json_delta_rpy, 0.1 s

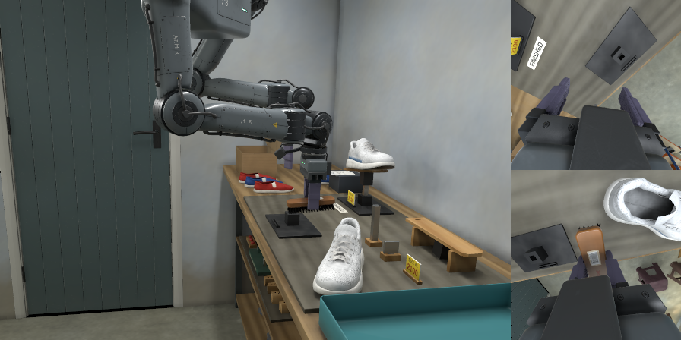R 300 26 143, 0 0 -100, 43 -90 0, 35. L 210 269 199, 0 0 -100, -55 -84 0, 94. Base. Camera 516 -1073 463, -32 93 -21, 94 33 2

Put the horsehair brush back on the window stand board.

{"right": {"grip": 0.27}, "base": {"forward": -0.5, "left": 18.4, "turn_left": 2.1}}
